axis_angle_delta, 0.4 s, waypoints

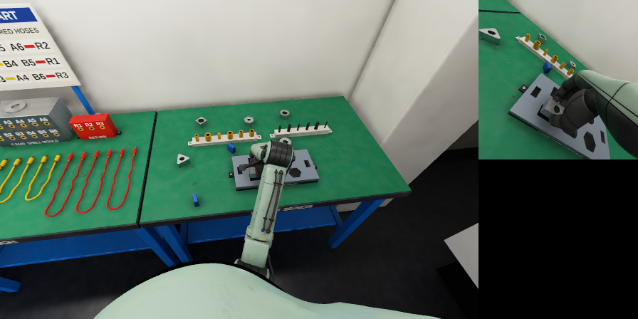R 544 -307 80, 0 0 -100, 96 -29 0, 27, tips 20 35 148, 31 80 149, 8 81 149, -13 52 68. Base. Camera 100 -32 772, 58 -26 -77, -41 -91 0

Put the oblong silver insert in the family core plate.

position: -0.1 0.1 -1.3; rotation: 0.36 0.79 0.49 1.0; gripper: 1.2; thumb: 0.2 2.1 -0.6; index: -0.1 -1.0 -0.3; middle: -0.1 -1.0 -0.3; ring: 0.0 0.0 0.0
